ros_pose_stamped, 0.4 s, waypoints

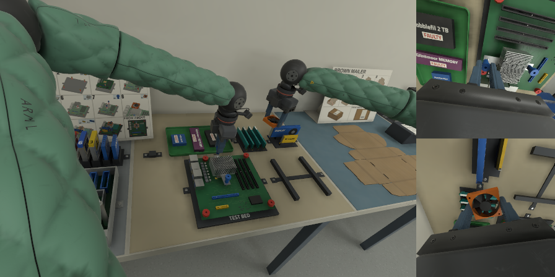R 812 -251 934, 0 0 -100, -94 -35 0, 59. L 712 12 892, 0 1 -100, -100 3 0, 18. Base. Camera 208 247 1380, 72 -27 -64, -23 -96 14
right_pose: {position: {x: 0.8123, y: -0.2507, z: 0.9337}, orientation: {x: 0.822, y: -0.570, z: -0.001, w: 0.001}}
right_gripper: {position: 0.0587}
left_pose: {position: {x: 0.7117, y: 0.0121, z: 0.8918}, orientation: {x: -0.695, y: 0.719, z: 0.001, w: 0.003}}
left_gripper: {position: 0.0177}
base: {forward: 0.0000, left: 0.0000, turn_left: 0.000}

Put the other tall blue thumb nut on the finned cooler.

right_pose: {position: {x: 0.8123, y: -0.2504, z: 0.9338}, orientation: {x: 0.823, y: -0.567, z: 0.000, w: 0.001}}
right_gripper: {position: 0.0529}
left_pose: {position: {x: 0.7059, y: 0.0135, z: 0.8898}, orientation: {x: -0.695, y: 0.719, z: 0.001, w: 0.003}}
left_gripper: {position: 0.0135}
